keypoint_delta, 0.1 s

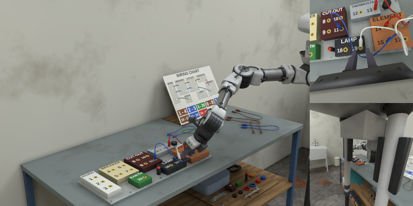R 121 694 1482, -43 79 42, 69 -1 73, 26. Base. Camera 772, -1 30 95, 100 2 0

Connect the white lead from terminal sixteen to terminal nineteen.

R498499502501501499502502498 B500500500
